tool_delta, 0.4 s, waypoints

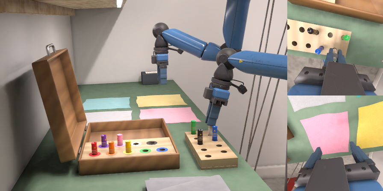R 74 288 1592, 0 100 0, -8 0 100, 94. L 219 366 1169, -26 97 -2, -7 0 100, 16. Base. Camera 449, -1 22 98, 100 4 0

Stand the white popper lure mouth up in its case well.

R500500500 L528498441500500500496 B500500500
